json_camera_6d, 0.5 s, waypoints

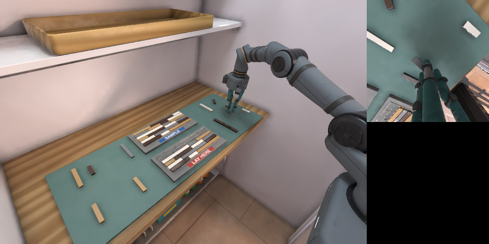R 255 -70 1005, -7 78 62, 84 -29 46, 24. Camera 612, 4 -79 -61
{"arm": {"position": [0.255, -0.070, 1.005], "rotation": [-0.535, -0.556, 0.636, 0.842, -0.287, 0.457], "gripper": 0.024}}

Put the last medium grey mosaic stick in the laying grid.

{"arm": {"position": [0.145, -0.017, 0.914], "rotation": [-0.921, -0.276, 0.275, 0.381, -0.497, 0.780], "gripper": 0.019}}
